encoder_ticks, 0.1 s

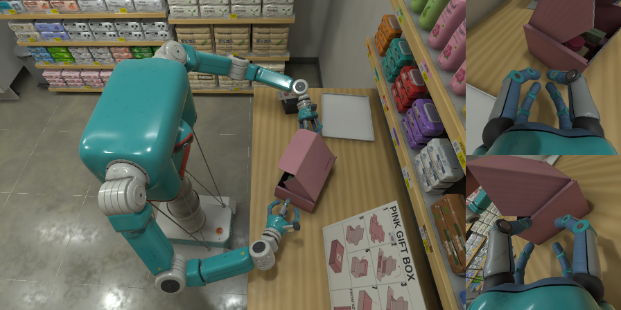R joints 15 28 -11 96 -89 57 -64, 491 -159 930, 38 88 -28, -7 -27 -96, 50, tips 0 -31 123, 32 0 123, 0 32 123, -32 0 123. L joints 46 37 -38 62 -67 53 -118, 606 164 922, 30 -84 -46, -56 -54 62, 17, tips 0 16 123, 15 0 123, 0 -15 123, -15 0 123. Torso joints 493. Base. Camera 381 -563 1891, -9 54 -84, 99 9 -5
2217,2367,1922,3140,1039,2692,1317,50,0,-31,123,32,0,123,0,32,123,-32,0,123,2569,2469,1612,2752,1282,2651,711,17,0,16,123,15,0,123,0,-15,123,-15,0,123,493,0,0,2048

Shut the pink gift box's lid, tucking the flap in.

2217,2372,1916,3148,1016,2678,1381,50,0,-32,123,31,0,124,0,32,124,-32,0,123,2583,2423,1628,2660,1307,2683,623,20,0,17,123,17,0,123,0,-16,124,-16,0,123,493,0,0,2048
